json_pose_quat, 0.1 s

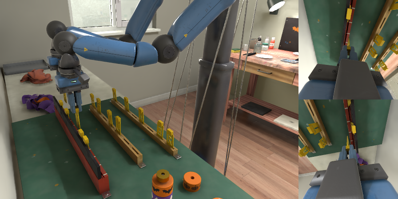R 592 -223 178, 5 0 -100, 100 0 5, 11. L 608 1 165, 0 0 -100, -100 0 0, 11. Base. Camera 773 703 515, -51 -75 -42, -83 56 1
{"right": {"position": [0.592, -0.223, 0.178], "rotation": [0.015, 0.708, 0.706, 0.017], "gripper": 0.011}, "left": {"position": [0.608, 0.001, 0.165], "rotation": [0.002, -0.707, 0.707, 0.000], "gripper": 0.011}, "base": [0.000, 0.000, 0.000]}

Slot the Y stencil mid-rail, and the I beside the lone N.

{"right": {"position": [0.615, -0.223, 0.160], "rotation": [0.002, 0.708, 0.706, 0.001], "gripper": 0.000}, "left": {"position": [0.619, 0.001, 0.156], "rotation": [0.002, -0.707, 0.707, -0.001], "gripper": 0.000}}
